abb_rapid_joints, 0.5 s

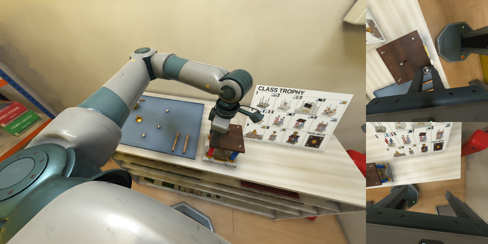R joints 118 59 -93 106 -70 106 -131, 527 -373 355, 0 0 -100, 0 -100 0, 128. L joints 90 24 -84 127 -87 95 -165, 433 47 168, 0 0 -100, -100 -2 0, 24. Torso joints 683. Head 28 49. Camera 124 35 606, 58 31 -75, 47 -88 0
T_ROB_R: MoveAbsJ [118.2,59.4,-93.5,105.7,-70.2,105.9,-131.3], vmax, fine, tool0;
T_ROB_R: g_MoveTo 128.0;
T_ROB_L: MoveAbsJ [89.6,23.7,-84.3,127.1,-87.0,94.6,-165.5], vmax, fine, tool0;
T_ROB_L: g_MoveTo 23.6;
Set_torso [683.3];
Set_head [27.8,48.7];

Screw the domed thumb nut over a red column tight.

T_ROB_L: MoveAbsJ [89.8,23.8,-84.7,127.0,-87.0,94.3,-129.6], vmax, fine, tool0;
T_ROB_L: g_MoveTo 38.6;
